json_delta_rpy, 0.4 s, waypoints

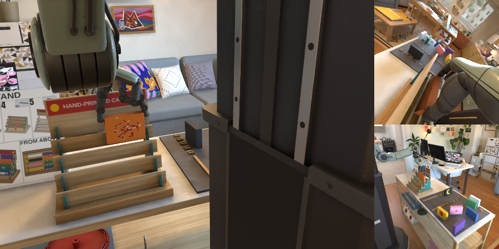R -63 -572 220, 0 2 -100, -100 9 1, 75, tips 19 -11 147, 21 113 152, 8 55 76, -13 52 67. Base. Camera 112 200 469, -40 -85 -35, -90 44 -4

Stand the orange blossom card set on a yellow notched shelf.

{"arm": {"position": {"x": -0.3, "y": 0.4, "z": -22.7}, "rotation": {"roll": -0.6, "pitch": 0.0, "yaw": 0.5}, "grip": 0.52, "thumb": {"thumb_x": -0.3, "thumb_y": 4.7, "thumb_z": 0.9}, "index": {"index_x": -0.6, "index_y": -9.4, "index_z": 1.0}, "middle": {"middle_x": 0.0, "middle_y": -1.3, "middle_z": 1.1}, "ring": {"ring_x": 0.0, "ring_y": 0.1, "ring_z": 0.0}}, "base": {"forward": 0.1, "left": 0.0, "turn_left": 0.0}}
